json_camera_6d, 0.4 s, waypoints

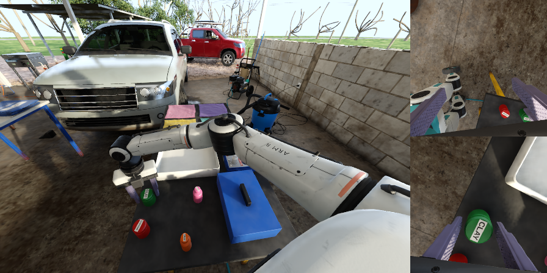R -235 241 556, 0 80 61, 92 -25 32, 64. L -401 199 124, 0 80 60, -48 -53 70, 128. Base. Head -29 37. Camera 571, 0 -80 -61
{"right": {"position": [-0.235, 0.241, 0.556], "rotation": [-0.401, -0.553, 0.731, 0.916, -0.246, 0.317], "gripper": 0.064}, "left": {"position": [-0.401, 0.199, 0.124], "rotation": [-0.879, 0.288, -0.380, -0.477, -0.531, 0.701], "gripper": 0.128}, "base": [0.000, 0.000, 0.000], "head": [-0.500, 0.650]}

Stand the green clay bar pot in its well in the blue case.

{"right": {"position": [-0.234, 0.240, 0.556], "rotation": [-0.401, -0.553, 0.730, 0.916, -0.246, 0.317], "gripper": 0.057}, "left": {"position": [-0.401, 0.199, 0.124], "rotation": [-0.880, 0.287, -0.378, -0.475, -0.532, 0.702], "gripper": 0.128}, "base": [0.000, 0.000, 0.000], "head": [-0.499, 0.652]}
